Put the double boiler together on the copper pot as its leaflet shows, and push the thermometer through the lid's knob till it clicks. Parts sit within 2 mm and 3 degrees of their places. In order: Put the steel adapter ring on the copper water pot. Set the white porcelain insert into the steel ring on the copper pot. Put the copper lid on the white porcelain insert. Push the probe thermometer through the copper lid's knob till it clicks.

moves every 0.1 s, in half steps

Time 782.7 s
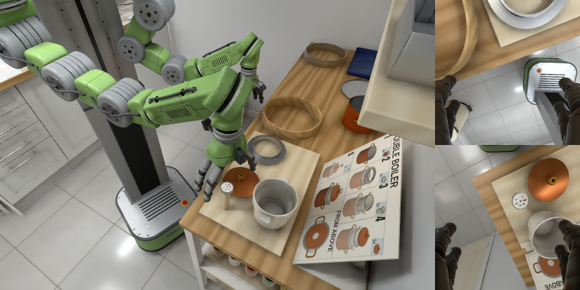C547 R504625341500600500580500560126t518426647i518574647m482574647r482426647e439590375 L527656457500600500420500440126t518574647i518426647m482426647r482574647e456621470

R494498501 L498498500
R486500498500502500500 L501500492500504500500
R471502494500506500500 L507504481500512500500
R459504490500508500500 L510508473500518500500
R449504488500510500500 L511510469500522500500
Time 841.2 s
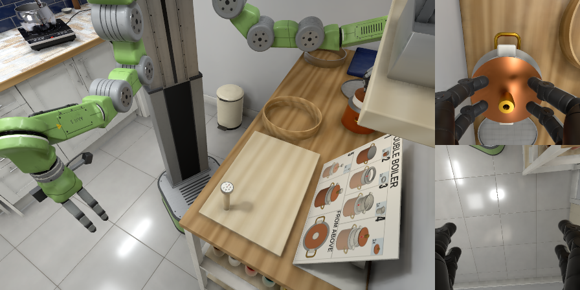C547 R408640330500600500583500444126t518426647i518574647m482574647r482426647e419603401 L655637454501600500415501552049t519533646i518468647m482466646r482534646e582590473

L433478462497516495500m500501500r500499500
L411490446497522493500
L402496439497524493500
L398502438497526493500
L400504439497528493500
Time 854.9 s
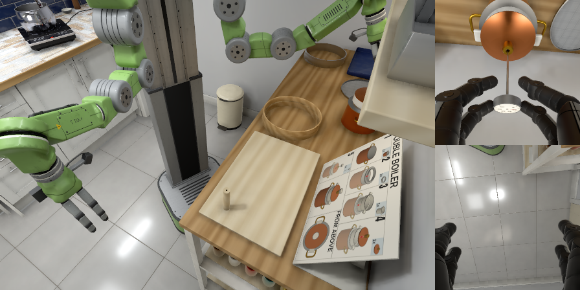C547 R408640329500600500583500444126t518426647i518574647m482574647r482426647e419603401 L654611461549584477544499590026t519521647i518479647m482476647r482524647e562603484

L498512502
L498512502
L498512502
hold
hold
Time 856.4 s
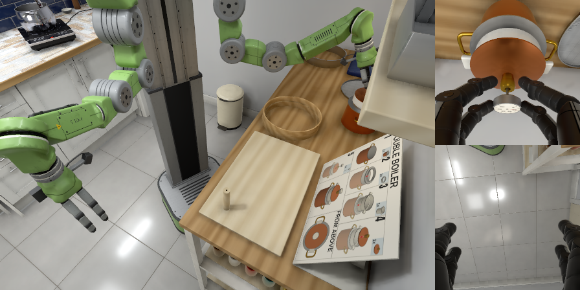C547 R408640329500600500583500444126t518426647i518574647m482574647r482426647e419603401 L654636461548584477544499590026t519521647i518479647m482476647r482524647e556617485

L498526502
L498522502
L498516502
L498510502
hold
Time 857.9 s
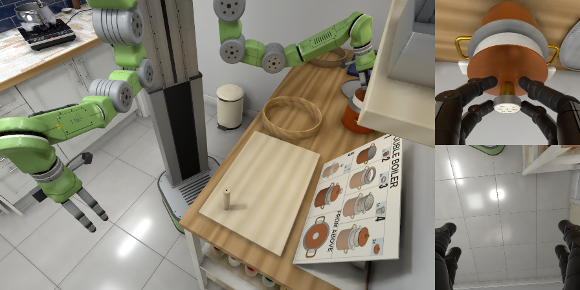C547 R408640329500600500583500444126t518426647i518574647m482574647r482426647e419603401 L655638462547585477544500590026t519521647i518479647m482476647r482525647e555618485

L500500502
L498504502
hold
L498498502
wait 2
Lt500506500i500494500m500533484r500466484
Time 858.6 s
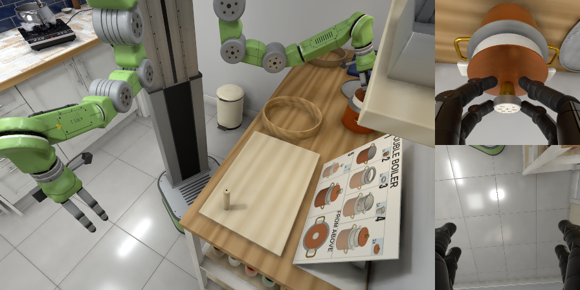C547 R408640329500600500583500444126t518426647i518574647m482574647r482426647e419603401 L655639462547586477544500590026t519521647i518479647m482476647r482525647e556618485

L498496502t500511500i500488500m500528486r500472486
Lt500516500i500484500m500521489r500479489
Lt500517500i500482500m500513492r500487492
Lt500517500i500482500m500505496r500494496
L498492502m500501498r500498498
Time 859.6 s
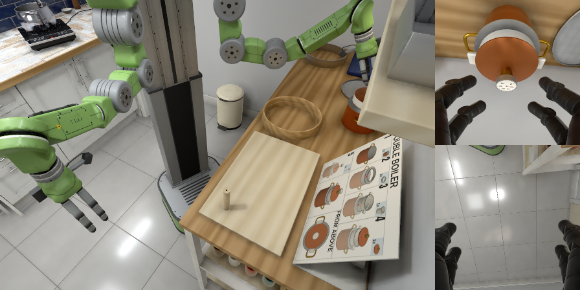C547 R408640329500600500583500444126t518426647i518574647m482574647r482426647e419603401 L650625464547585477544499590080t519548647i518452647m482460646r482540646e556614486

L458440524m500489501r500511501
L460454522r500506500
L469464520
L482480512
L493492505
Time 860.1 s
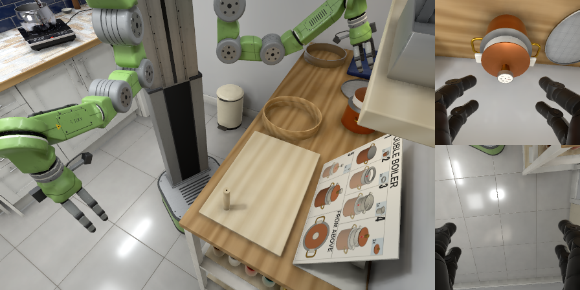C547 R408640329500600500583500444126t518426647i518574647m482574647r482426647e419603401 L643616469547585477544499590080t519548647i518452647m482452646r482548647e553610488

hold
hold
hold
hold
hold
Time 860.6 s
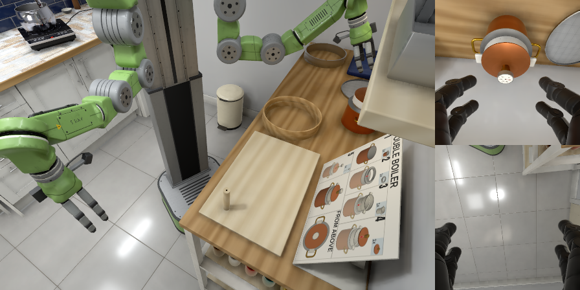C547 R408640329500600500583500444126t518426647i518574647m482574647r482426647e419603401 L643616469547586477544500590080t519548647i518452647m482452646r482548647e553610488

hold
hold
hold
hold
hold
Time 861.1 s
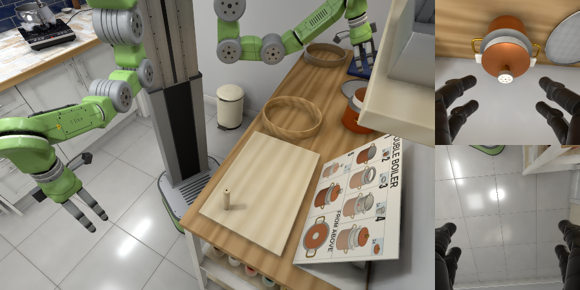C547 R408640329500600500583500444126t518426647i518574647m482574647r482426647e419603401 L643616469547586477544500590080t519548647i518452647m482452646r482548647e553610488

done
